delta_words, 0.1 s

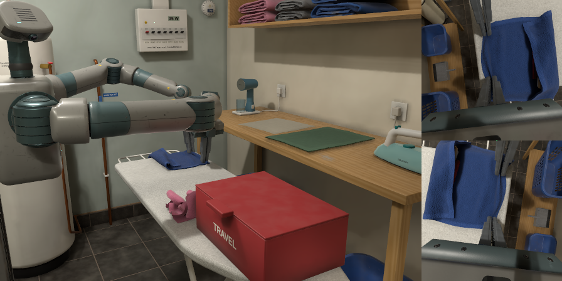R -33 472 1488, -10 97 21, 89 -1 45, 4. L -97 471 1621, 13 97 -23, -89 1 -46, 6. Base. Camera 1369, 0 25 97, 100 2 0

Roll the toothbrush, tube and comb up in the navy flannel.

R left 3 up 7 near 2 tipleft 1 close 4 L left 4 up 6 near 2 tipleft 1 open 1 B500500500
